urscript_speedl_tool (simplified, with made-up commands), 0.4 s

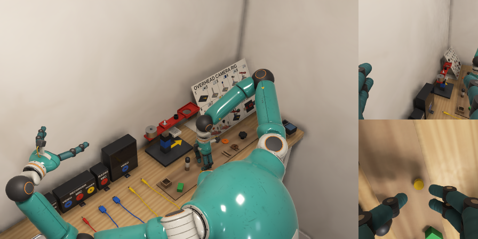R 128 1222 1220, 2 100 1, 50 -1 -87, 30, tips 0 -24 145, 12 23 147, -12 23 146. L -358 825 926, 27 7 96, 95 12 -27, 126, tips 0 75 145, 12 -74 147, -12 -74 147. Base. Camera 1297, 1 62 78, 100 -2 0

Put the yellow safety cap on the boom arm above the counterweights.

right: speedl(in_tool([0.003, -0.005, 0.093, 0.01, -0.03, 0.00]), a=5)
right: rq_move(195)
right: set_thumb([0.000, 0.000, 0.000])
right: set_index([0.000, 0.000, 0.000])
right: set_middle([0.000, 0.000, 0.000])
left: speedl(in_tool([0.000, 0.000, 0.000, 0.00, 0.00, 0.00]), a=5)
left: rq_move(0)
left: set_thumb([0.000, 0.000, 0.000])
left: set_index([0.000, 0.000, 0.000])
left: set_middle([0.000, 0.000, 0.000])
set_base([0.000, 0.000, 0.000])
